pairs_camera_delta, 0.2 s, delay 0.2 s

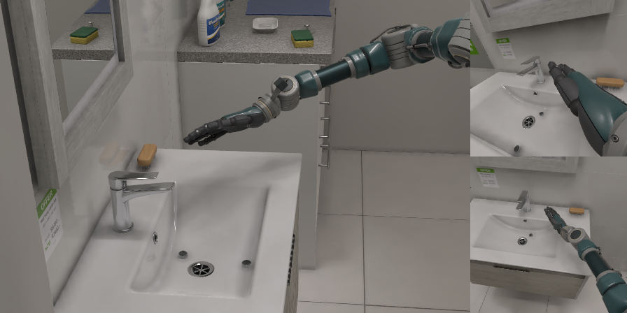R -15 -5 1863, -20 92 -34, -98 -21 0, 29, tips 55 104 74, 27 143 97, 5 153 102, -18 145 97, -39 121 88. Camera 1795, -3 -88 -47

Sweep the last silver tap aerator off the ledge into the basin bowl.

done
